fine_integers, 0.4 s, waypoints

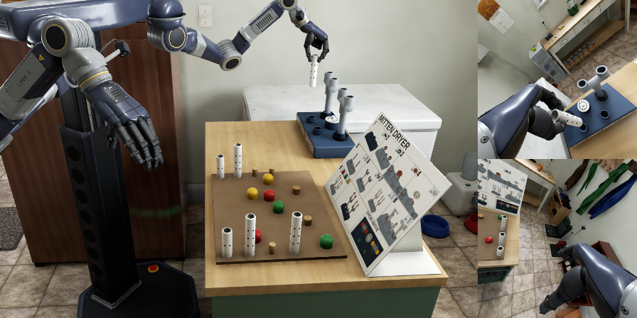R 464 -361 370, 0 0 -100, 100 0 0, 96, tips 15 -12 123, 21 106 124, 4 106 125, -13 107 122, -28 104 102. L 443 617 323, 0 0 -100, -83 -56 0, 17, tips 16 -29 124, 24 -60 125, 6 -62 126, -10 -43 56, -22 -42 51. Base. Camera 1016 -884 756, -45 75 -48, 86 52 1
46426,-36111,37043,-22201,-22203,18,9600,1496,-1205,12306,2110,10566,12424,395,10633,12532,-1254,10669,12163,-2815,10436,10223,44332,61707,32330,27707,-14737,2,1668,1585,-2914,12401,2401,-5955,12484,638,-6208,12562,-1011,-4282,5601,-2202,-4212,5071,0,0,0

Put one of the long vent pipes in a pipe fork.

46407,-36188,37027,-22199,-22206,1,9600,1492,-1200,12307,2112,10562,12425,393,10631,12533,-1256,10666,12164,-2816,10434,10224,44979,70285,34330,29633,-10445,-29,196,1652,-4272,12012,2309,-5511,12335,602,-5447,12250,-1060,-4240,5562,-2163,-4196,5097,11,58,-6
